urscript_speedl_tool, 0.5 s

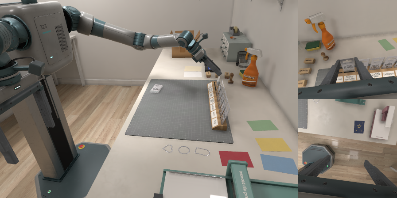R -328 323 402, 0 100 0, -22 0 -98, 128. L 355 432 1035, 70 69 -18, -19 -6 -98, 53. Base. Camera 564, -4 49 87, 100 7 0

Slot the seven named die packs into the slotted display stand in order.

speedl(in_tool([0.000, 0.000, 0.000, 0.00, 0.00, 0.00]), a=5) # right
rq_move(0) # right
speedl(in_tool([-0.014, -0.002, 0.008, 0.00, 0.00, 0.00]), a=5) # left
rq_move(161) # left
set_base([0.000, 0.000, 0.000])
